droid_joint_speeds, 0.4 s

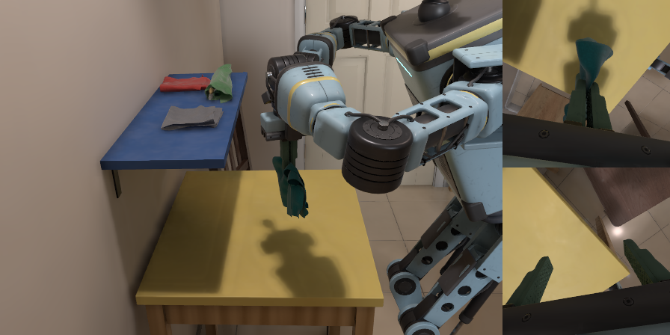R joints 110 61 -96 128 -101 82 -82, 399 -259 141, 6 0 -100, -50 -87 -3, 92. L joints 110 48 -76 117 93 -99 -3, 437 204 243, 0 -3 -100, -95 -30 0, 4. Torso joints 428. Base. Camera 435 1187 715, 8 -90 -44, -100 -6 -5

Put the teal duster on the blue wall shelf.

[0.00, 0.00, 0.00, 0.00, 0.00, 0.00, 0.00, 0.17, 0.09, 0.13, 0.11, -0.08, 0.12, -0.12, -0.46, 0.96, 0.000, 0.000, 0.000, 0.000]
